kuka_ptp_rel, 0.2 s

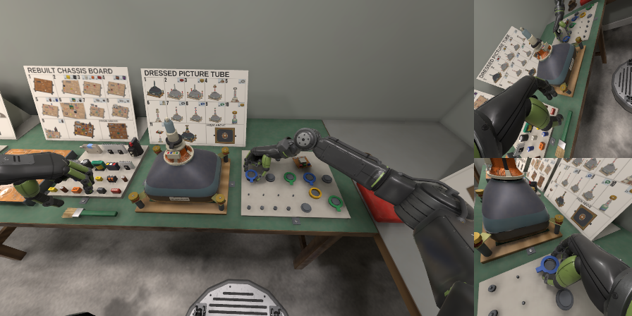R joints 61 35 -69 85 96 -53 0, 496 -38 23, -35 36 -87, 71 71 1, 25, tips 16 18 124, 15 72 125, 7 44 65, -10 42 58, -22 41 53. L joints 93 109 -82 123 114 -68 -33, 305 389 169, 1 1 -100, -70 71 0, 41, tips 15 -19 124, 24 -75 125, 7 -75 125, -10 -40 66, -22 -40 59. Torso joints 306. Base. Head 2 47. Camera 101 4 526, 68 2 -73, 3 -100 0

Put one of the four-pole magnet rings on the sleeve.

R: PTP_REL {A1 2.90, A2 0.56, A3 0.15, A4 2.00, A5 0.42, A6 -1.73, A7 3.13}
R: GRIP(9.7)
R: SET_thumb({thumb_x -0.8, thumb_y -1.2, thumb_z -0.4})
R: SET_index({index_x 0.1, index_y 0.9, index_z 0.5})
R: SET_ring({ring_x 0.2, ring_y -0.3, ring_z 1.1})
R: SET_little({little_x 0.6, little_y 0.0, little_z 1.1})
L: PTP_REL {A1 0.02, A2 -0.01, A3 0.04, A4 -0.06, A5 0.05, A6 -0.07, A7 -0.03}
